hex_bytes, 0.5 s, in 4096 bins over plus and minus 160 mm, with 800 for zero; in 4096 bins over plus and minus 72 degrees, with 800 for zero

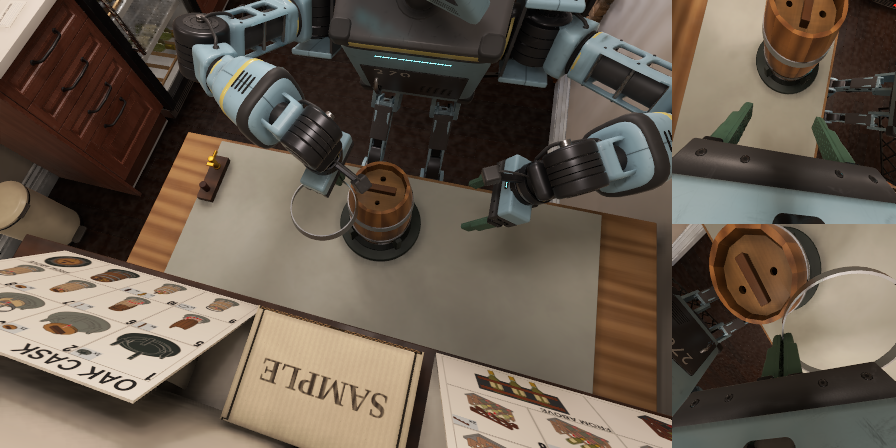R -68 663 353, 9 98 19, -46 21 -86, 2. L 196 688 292, -47 87 14, 28 -1 96, 84. Base. Camera 929, -10 93 35, 99 11 0

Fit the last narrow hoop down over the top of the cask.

B153C49028087BB6DFFFF8008008008008008003D7800800800
